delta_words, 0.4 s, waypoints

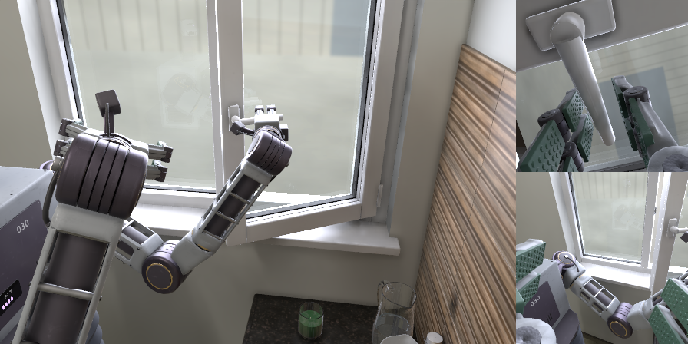R -216 244 609, -25 23 94, 92 36 16, 112. L 17 345 1056, -2 -1 100, -3 -100 -1, 33. Camera 1077, 0 43 90, 100 0 0

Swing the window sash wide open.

R near 1 tipaway 0 L right 3 down 1 near 6 tipaway 0 open 12
